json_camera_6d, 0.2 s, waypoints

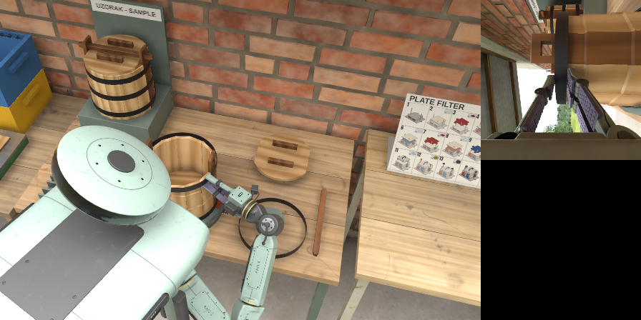R -96 71 1528, -77 -52 36, -7 64 77, 22. Base. Camera 1423, 3 -66 -75
{"arm": {"position": [-0.096, 0.071, 1.528], "rotation": [0.631, -0.570, 0.527, -0.068, 0.636, 0.769], "gripper": 0.022}, "base": [0.000, 0.000, 0.000]}

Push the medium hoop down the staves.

{"arm": {"position": [-0.097, 0.089, 1.548], "rotation": [0.630, -0.570, 0.527, -0.073, 0.632, 0.772], "gripper": 0.000}, "base": [0.000, 0.000, 0.000]}
